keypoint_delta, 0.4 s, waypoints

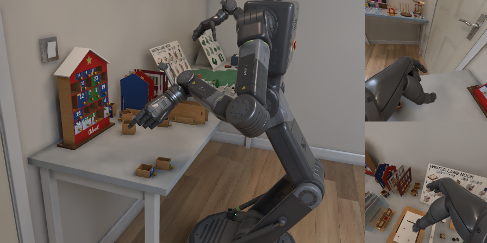R 125 249 1927, -18 86 -47, -94 0 35, 96, tips 15 -12 123, 21 106 124, 4 106 125, -13 107 122, -28 104 102. L -145 428 1117, -69 69 23, 31 -1 95, 40, tips 15 -9 124, 15 -84 126, 7 -44 74, -10 -40 66, -21 -39 60. Base. Camera 587, 1 35 94, 100 -3 0

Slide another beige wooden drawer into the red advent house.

R501500500499500500499500500 L557596420498500501498499491t500500500i500501499m500500500r500500499l500500500 B500500500
